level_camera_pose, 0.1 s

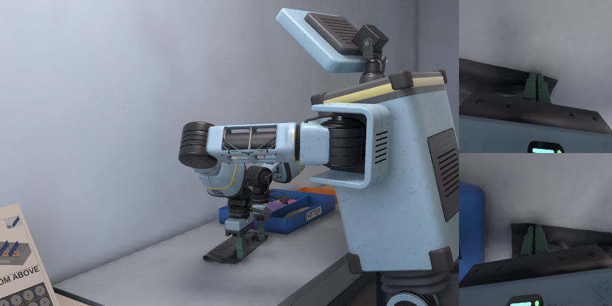R 84 517 1608, 1 100 0, -9 1 -100, 3. L 12 517 1441, 0 100 1, -44 1 -90, 2. Base. Camera 534, -1 14 99, 100 5 0
R521629652501600500491501400003 L503629610500600501456501410002 B500500500

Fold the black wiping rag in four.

R521630653500600500491500400018 L502629609500600501457501410017
